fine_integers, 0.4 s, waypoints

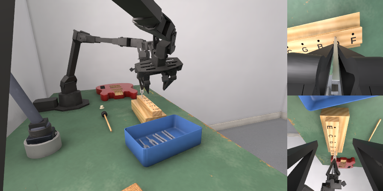R 385 -56 175, 10 50 -86, -100 4 -9, 60. L 415 158 135, -1 1 -100, 34 94 0, 4. Camera 152 -547 302, 34 90 -27, 93 -36 -4
38496,-5595,17458,-18714,19045,4173,5965,41523,15752,13489,-5343,-30847,-53,416

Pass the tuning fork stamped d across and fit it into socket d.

38495,-5595,17452,-18715,19046,4173,5964,41524,15753,13236,-5343,-30847,-53,0
